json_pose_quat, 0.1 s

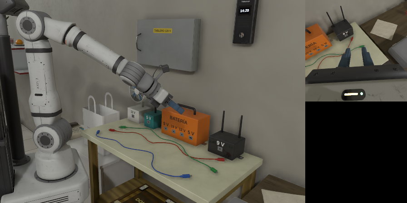R 492 -206 267, 77 -15 -62, -18 -98 1, 29. Camera -4 -980 551, 43 86 -27, 90 -44 2
{"arm": {"position": [0.492, -0.206, 0.267], "rotation": [0.043, 0.896, -0.081, 0.435], "gripper": 0.029}}

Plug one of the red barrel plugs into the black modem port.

{"arm": {"position": [0.492, -0.206, 0.244]}}
